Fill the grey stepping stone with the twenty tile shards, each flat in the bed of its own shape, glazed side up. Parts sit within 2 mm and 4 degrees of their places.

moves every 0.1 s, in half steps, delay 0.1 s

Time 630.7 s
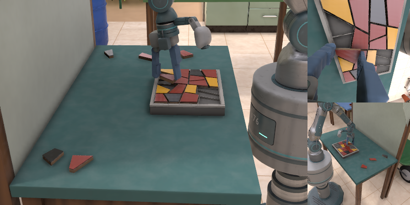C526 R514635561517598492588481457060e568502562

hold
hold
hold
R500500500
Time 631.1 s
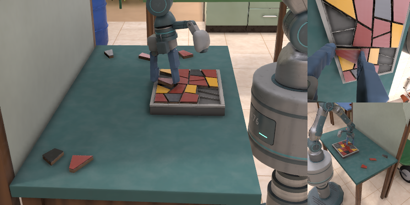C526 R514636561517598492589482457060e567502562

R500506500
R502508502500498500500
R504510501
R502508500
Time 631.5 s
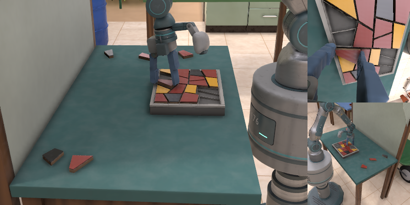C526 R514638561517598492589481458060e566503563

R502506498
hold
R502498500
hold
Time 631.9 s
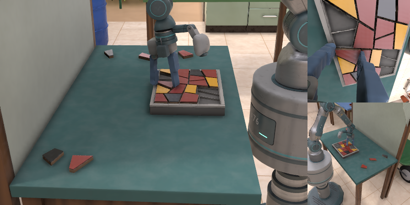C526 R514639561516598492589482458060e565504562

hold
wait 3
R504498499500500500510
R504498499500500500506
hold
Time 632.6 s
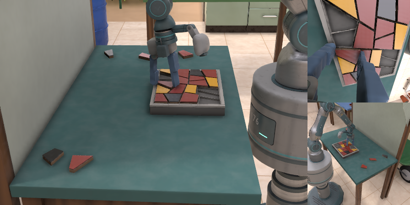C526 R514639561516598492589482458070e565504563

hold
hold
hold
hold
hold
